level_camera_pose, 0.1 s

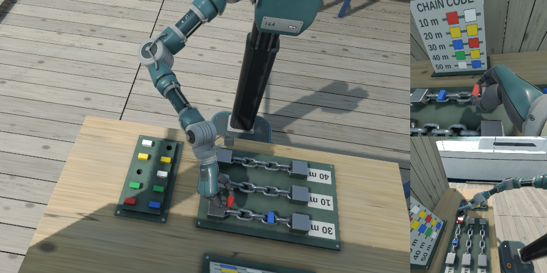R 114 882 313, 63 72 -29, -40 -2 -92, 16, tips 15 25 124, 16 68 125, 6 45 63, -10 42 56, -22 42 51. Base. Camera 986, 4 85 52, 100 -5 0
R528721328563572471460498408016t500500500i500500500m500500500r500500500l500500500 B500500500

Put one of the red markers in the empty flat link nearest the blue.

R538723324557581485476499403001t501517495i502483495
